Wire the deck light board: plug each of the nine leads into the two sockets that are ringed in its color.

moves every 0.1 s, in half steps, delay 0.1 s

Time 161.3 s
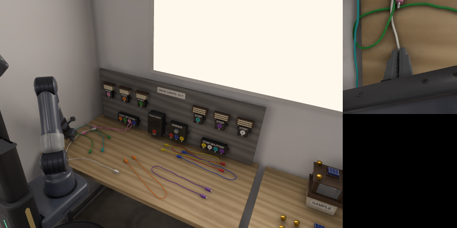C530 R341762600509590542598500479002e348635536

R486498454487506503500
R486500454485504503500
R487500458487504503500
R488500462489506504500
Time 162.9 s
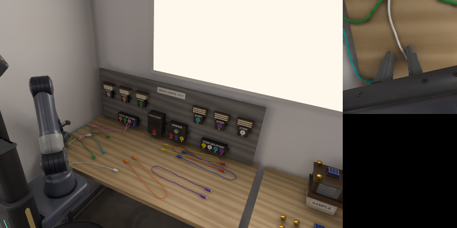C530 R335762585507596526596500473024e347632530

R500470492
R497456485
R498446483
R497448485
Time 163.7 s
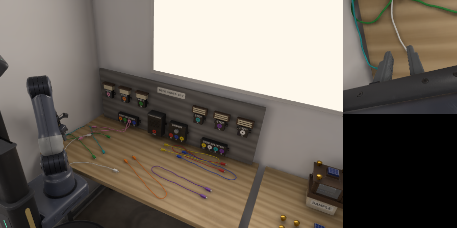C530 R338747587512595528592500462030e351628520

R568506607514558491503
R568516607512558490500
R564524598513556488500
R551522575510544490500
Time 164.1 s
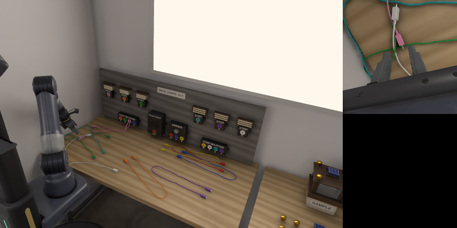C530 R352749610530591528568500427033e349637539

R536516551506530493500
R519508527503516495500
R507502508
hold
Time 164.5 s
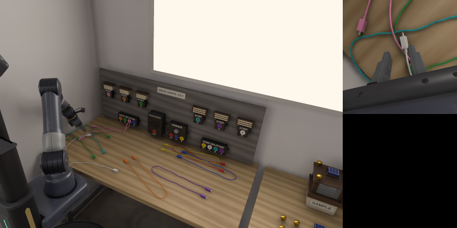C530 R358752620540588524552499415033e349642547

hold
R513510499502500500497
R525522499502502500493
R529532500500504502500
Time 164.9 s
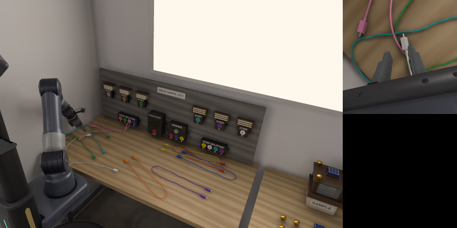C530 R360754620540588525552500415026e350642548

R526536502
R518532500500502500500
R509524498
R503512497
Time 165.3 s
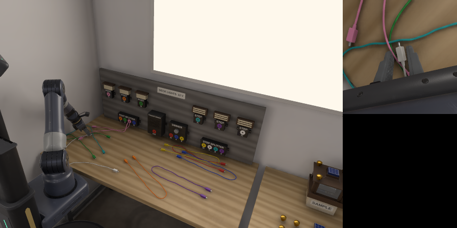C530 R364761620540588524551500414026e351646552

hold
R502502498
hold
hold
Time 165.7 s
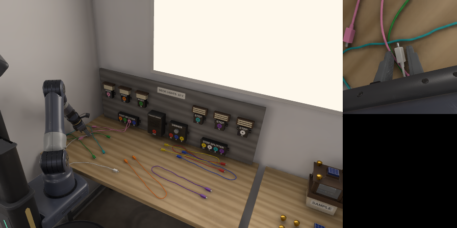C530 R364762620540588524551500414026e351646552

R502502498500500500474
hold
hold
hold
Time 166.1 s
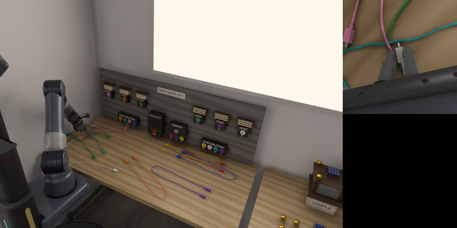C530 R365762620540588524551500414012e351646553

hold
hold
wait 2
R493486494500494500500
R485474493500484500500
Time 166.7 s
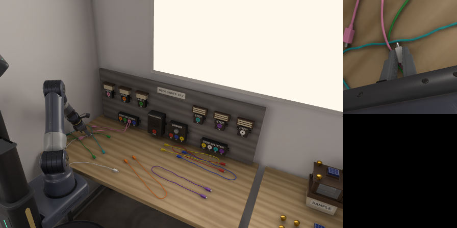C530 R364761620540588524552500415012e351645552

R476466497500470500500
R472468504500460500500
R474476508500456500500
R477484513500454500500
